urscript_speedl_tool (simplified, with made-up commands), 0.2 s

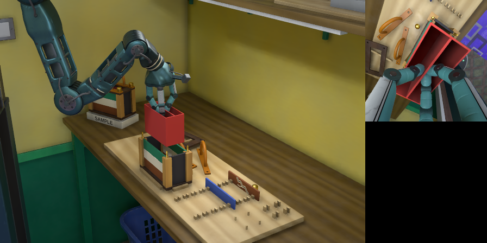R -68 561 1403, 5 100 4, -84 6 -54, 1, tips 0 -12 152, 7 4 151, -6 3 152. Base. Camera 813, 0 39 92, 100 1 0

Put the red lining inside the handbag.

speedl(in_tool([0.000, -0.001, 0.024, -0.02, -0.03, -0.02]), a=5)
rq_move(255)
set_thumb([0.000, 0.000, 0.000])
set_index([0.000, 0.000, 0.000])
set_middle([-0.003, -0.001, 0.008])
set_base([0.000, 0.000, 0.00])
